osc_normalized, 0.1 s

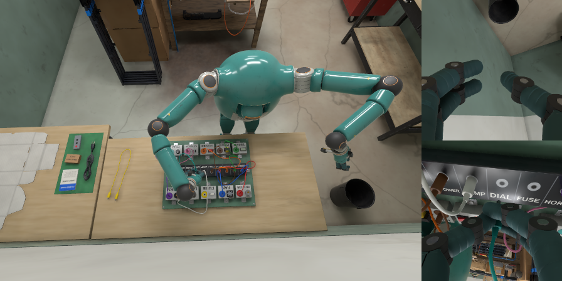R 444 -307 922, -56 14 -82, 3 -98 -19, 0, tips 0 -5 143, 12 -1 144, -12 16 148. L 448 421 1017, 19 61 -77, -87 46 15, 18, tips 0 18 145, 12 -17 146, -12 -18 147. Base. Camera 690 -234 1951, -38 1 -93, 3 100 -1

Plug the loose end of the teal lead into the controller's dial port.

[0.000, 0.000, -0.025, 0.000, 0.000, 0.000, 1.00, 0.000, -0.010, 0.006, 0.000, 0.009, 0.006, 0.000, 0.009, 0.003, 0.000, 0.000, 0.000, 0.000, 0.000, 0.000, 0.71, 0.000, 0.000, 0.000, 0.000, 0.000, 0.000, 0.000, 0.000, 0.000, 0.000, 0.000, 0.000]
